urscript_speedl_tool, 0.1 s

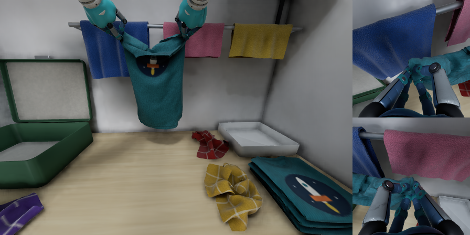R 34 -124 535, -16 42 89, 77 62 -15, 5, tips 0 -13 119, 11 0 129, 0 6 128, -1 0 126. L -208 -122 524, 8 42 90, 86 -49 16, 3, tips 0 13 118, 5 0 127, 0 -4 127, -5 0 122. Base. Head -5 20. Camera 1179, 0 34 94, 100 0 0

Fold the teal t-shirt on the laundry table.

speedl(in_tool([-0.004, -0.002, 0.001, 0.00, 0.00, 0.00]), a=5) # right
rq_move(255) # right
set_thumb([0.000, 0.000, 0.000]) # right
set_index([0.000, 0.000, 0.000]) # right
set_middle([0.000, 0.000, 0.000]) # right
set_ring([0.000, 0.000, 0.000]) # right
speedl(in_tool([0.003, 0.000, -0.004, 0.00, 0.00, 0.00]), a=5) # left
rq_move(255) # left
set_thumb([0.000, 0.000, 0.000]) # left
set_index([0.000, 0.000, 0.000]) # left
set_middle([0.000, 0.000, 0.000]) # left
set_ring([0.000, 0.000, 0.000]) # left
set_base([0.000, 0.000, 0.00])
set_head([0.00, 0.00])
